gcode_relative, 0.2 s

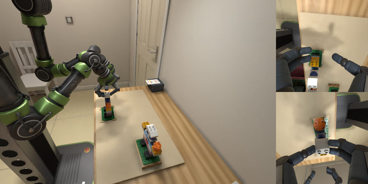R 387 9 172, -8 13 -99, -100 -2 8, 25, tips 0 -20 127, 12 22 130, -12 21 130. L 402 160 154, 0 0 -100, 100 4 0, 47, tips 0 32 129, 12 -31 131, -12 -32 131. Base. Camera 409 -617 601, 21 81 -55, 97 -22 5

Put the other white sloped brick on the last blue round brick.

T1 G91 G1 X0.6 Y0.8 Z-2.1 A0.0 B0.0 C0.0 S9.8
T2 G91 G1 X0.0 Y0.0 Z0.0 A0.0 B0.0 C0.0 S47.8
